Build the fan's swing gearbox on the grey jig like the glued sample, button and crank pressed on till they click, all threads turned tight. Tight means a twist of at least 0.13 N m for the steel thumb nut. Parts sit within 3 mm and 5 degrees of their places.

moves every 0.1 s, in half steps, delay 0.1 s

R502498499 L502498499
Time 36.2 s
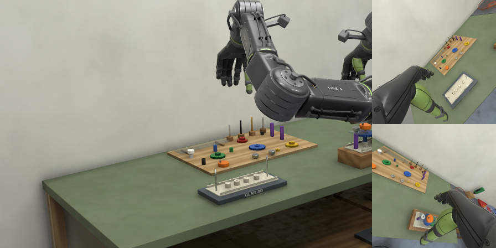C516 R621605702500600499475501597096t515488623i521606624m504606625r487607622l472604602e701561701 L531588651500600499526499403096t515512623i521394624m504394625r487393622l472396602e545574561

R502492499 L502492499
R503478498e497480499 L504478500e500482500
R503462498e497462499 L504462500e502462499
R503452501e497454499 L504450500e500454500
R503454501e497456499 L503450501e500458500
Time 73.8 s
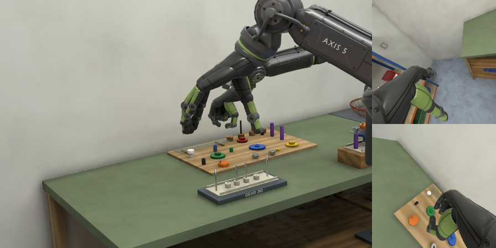C516 R524637727499600500428500570009t518530607i517565608m506543574r490540566l478539559e617579727 L510576511501600500594499466096t515512623i521394624m504394625r487393622l472396602e592561470

R513498607500512500500
R518498604502512499500
R523498603503510501500
R527498603501510502500
R532498602500510500500e511496503
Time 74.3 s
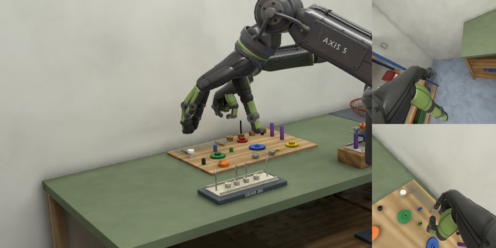C516 R529638756499600500436500576009t518530607i517565608m506543574r490540566l478539559e621580728 L510576511501600500594499466096t515512623i521394624m504394625r487393622l472396602e592561470

R535498600500510500500
R539498600502510499500
R545502597502510499500
R546506591500510500500
R540522578500508500500
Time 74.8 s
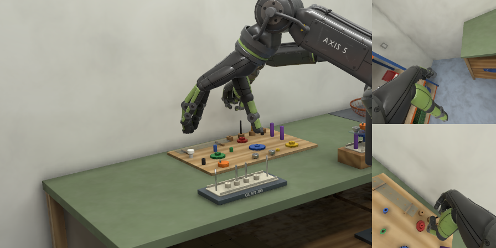C516 R539638782500600499443501582009t518530607i517565608m506543574r490540566l478539559e621581728 L510576511501600500594499466096t515512623i521394624m504394625r487393622l472396602e592561470

R533538559503506501500
R520544533
R507536512
R502518499500500500500
R502504499
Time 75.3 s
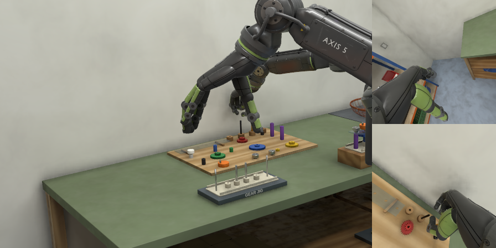C516 R543648791500600500445500583009t518530607i517565608m506543574r490540566l478539559e618586727 L510576511501600500594499466096t515512623i521394624m504394625r487393622l472396602e592561470

hold
hold
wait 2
R502496496
hold
hold
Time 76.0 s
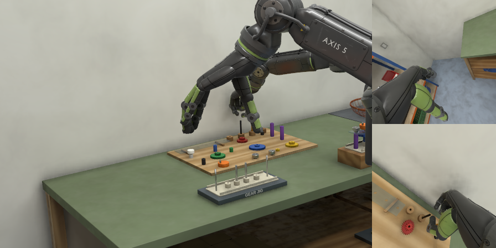C516 R544648791500600500445500584009t518530607i517565608m506543574r490540566l478539559e618586727 L510576511501600500594499466096t515512623i521394624m504394625r487393622l472396602e592561470

hold
R500508500
R500520500
R499526498e489504497
R500526500
R502520499
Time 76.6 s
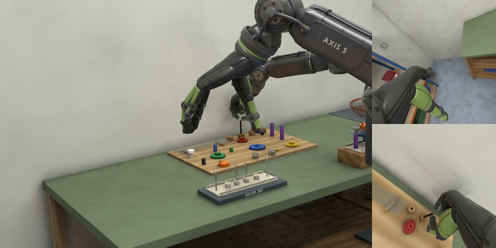C516 R543653791500600500445500584009t518530607i517565608m506543574r490540566l478539559e616587727 L510575511501600500594499466096t515512623i521394624m504394625r487393622l472396602e592561470

R503516498
R502506499
hold
hold
hold
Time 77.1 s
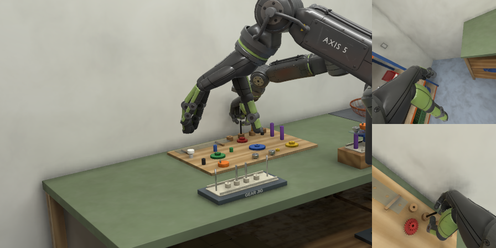C516 R543656791500600500445500584009t518530607i517565608m506543574r490540566l478539559e616588726 L510576511501600500594499466096t515512623i521394624m504394625r487393622l472396602e592561470

Rt500505500i501495500
hold
Ri501495500
Ri500495500
Ri500495500
Rt499497500i500495500
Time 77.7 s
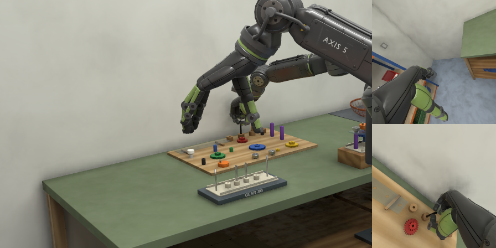C516 R543655791500600500445500584001t518535607i518558608m506543574r490540566l478539559e616588726 L510576511501600500594499466096t515512623i521394624m504394625r487393622l472396602e592561470

Rt500496500i501495500
Ri501495500
Rt500503499i500498498m500500499r500500499l501500499
Rt500505500i500497499m500501500r500500501l501500500
Rm500501500
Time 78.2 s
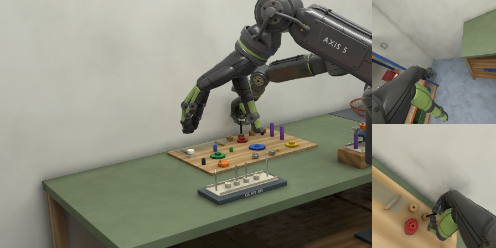C516 R543655791500600500445500584000t518534606i519553607m506543574r490540566l479539559e616588726 L510576511501600500594499466096t515512623i521394624m504394625r487393622l472396602e592561470

Rt500500499i500499500
Rt500501499i500498499m500500498r500500498l500501499
Rm500500497r500500497l500500498
R502490499t500503499i500497498m500500497l500500497
R502472499m500500497r500500497l500500497
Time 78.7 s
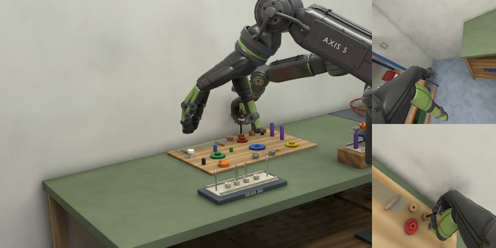C516 R543655791500600500445500584000t517534606i519552608m506544571r490540564l479539557e616588726 L510576511501600500594499466096t515512623i521394624m504394625r487393622l472396602e592561470

R501448497i501497499m500500497
R499428491r500501498l500501499
R490424468500498500500r500501498
R475440436500494500500
R464462410500492500500
